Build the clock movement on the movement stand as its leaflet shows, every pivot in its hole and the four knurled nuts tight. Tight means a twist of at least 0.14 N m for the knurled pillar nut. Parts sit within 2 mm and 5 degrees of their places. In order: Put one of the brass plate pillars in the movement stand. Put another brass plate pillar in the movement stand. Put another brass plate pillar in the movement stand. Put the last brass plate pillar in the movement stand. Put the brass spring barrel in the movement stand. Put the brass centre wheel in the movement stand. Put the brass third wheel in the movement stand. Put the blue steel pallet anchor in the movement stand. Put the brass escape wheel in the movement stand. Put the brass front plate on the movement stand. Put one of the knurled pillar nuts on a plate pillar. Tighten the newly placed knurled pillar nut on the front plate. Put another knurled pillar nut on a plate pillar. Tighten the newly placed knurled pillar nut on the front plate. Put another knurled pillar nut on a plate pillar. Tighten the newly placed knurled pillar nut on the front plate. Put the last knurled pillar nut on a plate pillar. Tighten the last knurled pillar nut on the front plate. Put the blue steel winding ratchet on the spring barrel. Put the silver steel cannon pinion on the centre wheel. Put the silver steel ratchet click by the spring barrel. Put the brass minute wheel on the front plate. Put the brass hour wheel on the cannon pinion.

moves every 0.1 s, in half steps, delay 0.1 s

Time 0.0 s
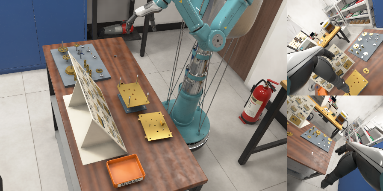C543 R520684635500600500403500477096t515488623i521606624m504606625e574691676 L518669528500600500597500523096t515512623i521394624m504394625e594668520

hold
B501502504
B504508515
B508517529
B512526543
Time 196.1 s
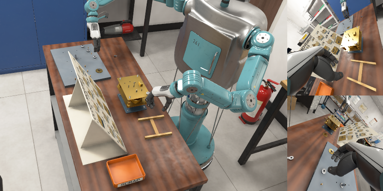C543 R461744590502600495523495403027t515526624i524567625m506568625e507675653 L543719462500600500593500462033t516477624i521429626m504429626e627701463

R492548507
R497540503
R500522500
hold
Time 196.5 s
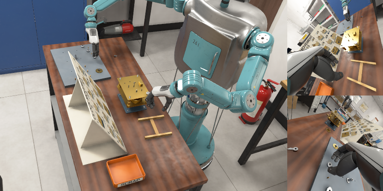C543 R460752591501600495523495403027t515526624i524567625m506568625e505678650 L543719462500600500593500462033t516477624i521429626m504429626e627701463

hold
hold
R500508500
R499516498
R501520497
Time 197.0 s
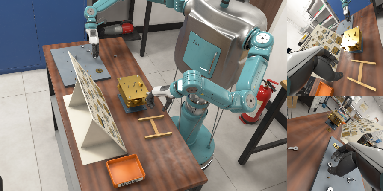C543 R460754591501600495523495403027t515526624i524567625m506568625e505678650 L543719462500600500593500463033t516477624i521429626m504429626e627701463

R501518497
R500510500
R500504500
hold
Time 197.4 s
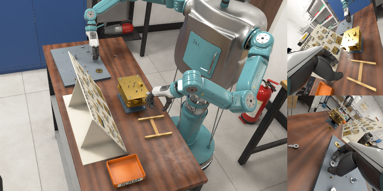C543 R460756591501600495523495403027t515526624i524567625m506568625e505679649 L543719462500600500593500462033t516477624i521429626m504429626e627701463

Rt500503500i500497500m500497500
Rt500505500i500495500m500495500
Rt500505500m500495500
Rt500506500i500495500m500495500
Rt500506500i500495500m500495500
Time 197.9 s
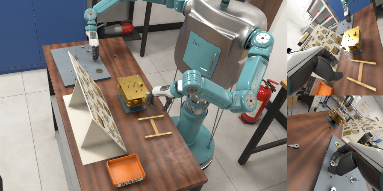C543 R460756591501600496523496403020t515528625i524563625m506563625e505679649 L543719462500600500593500462033t516477624i521429626m504429626e627701463

Rt500507500i500495500m500495500
Rt500508499i500495500m500495500
Rt500504499i500494500m500499500
Rt501508498i500498499m500498499
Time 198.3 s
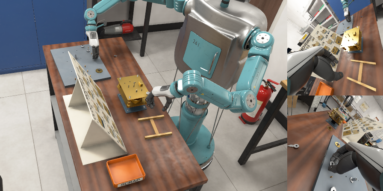C543 R460756591501600496523496403013t515530626i524558626m506558626e505679649 L543719462500600500593500462033t516477624i521429626m504429626e627701463

Rt501512497i499497498m500496498
Rt501514496m500496498
Ri499496499m500495498
hold
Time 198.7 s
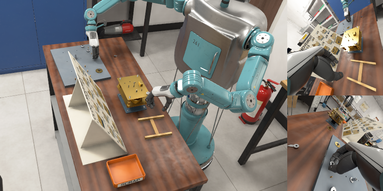C543 R460756591501600496523496403011t515532625i524558625m507559626e505679649 L543719462500600500593500462033t516477624i521429626m504429626e627701463

Ri499494498
hold
R499500498
R499494498
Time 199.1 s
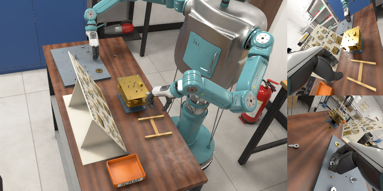C543 R460756591501600496523496403011t515532625i524557625m507559626e505679649 L543719462500600500593500462033t516477624i521429626m504429626e627701463

R499488498
R500482500
R500482500
R500488500
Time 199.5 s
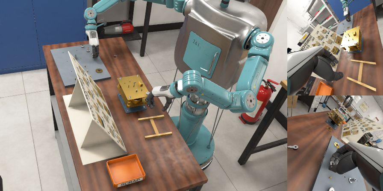C543 R460753591501600496523495403011t514532625i524557625m507559626e505678650 L543719462500600500593500462033t516477624i521429626m504429626e627701463

hold
Rt502511497m499494497
hold
R502500499
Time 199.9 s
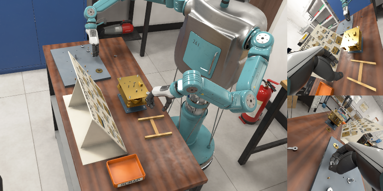C543 R460753591501600495523495403011t515532625i524557625m506558626e505678650 L543719462500600500593500462033t516477624i521429626m504429626e627701463

R507492491500494500500
R512484478498486501500
R527476450498470501500
R541470427500454500500
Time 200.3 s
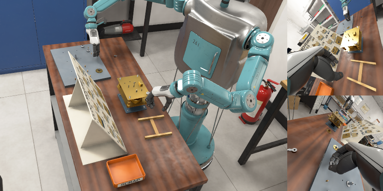C543 R462750588501600495530495405010t515532625i524557625m506558625e504678648 L543719462500600500593500462033t516477624i521429626m504429626e627701463

R548466411500444500500e472494438
R551466408500442500500e470492426
R553466407500444500500
R553468409499444498500
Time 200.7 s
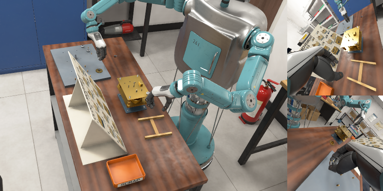C543 R472743569503600496565495424010t515532625i524557625m506558625e499677634 L543719462500600500593500463033t516477624i521429626m504429626e627701463

R552466410499442498500
R551466408500442500500
R553466407500444500500e493488388
R553466407500444500500e503484382
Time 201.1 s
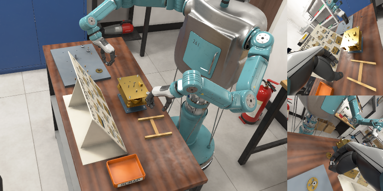C543 R484736550505600497590494458010t515532625i524557625m506558625e496676612 L543719462500600500593500463033t516477624i521429626m504429626e627701463

R551466408500444500500e516486375
R550470410500444500500e529490369
R545476421498446501500
R539484432498450501500
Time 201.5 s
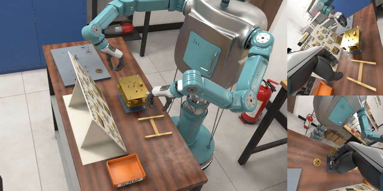C543 R496729529506600499600494503010t515533625i524557625m506558625e501674586 L543719462500600500593500463033t516477624i521429626m504429626e627701463

R527500454500470500500
R516512472
R506512489
hold
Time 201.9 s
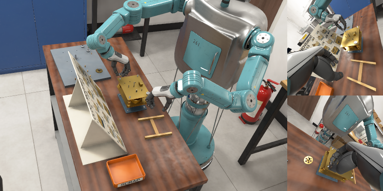C543 R500730522506600500598494516010t515533625i524557625m506558625e507675574 L543719462500600500593500463033t516477624i521429626m504429626e627701463

hold
hold
R497504499
R497506499
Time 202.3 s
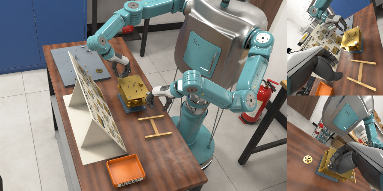C543 R500730522506600500599494516010t515533625i524557625m506558625e507675574 L543719462500600500593500462033t516477624i521429626m504429626e627701463

hold
R502502499
hold
hold
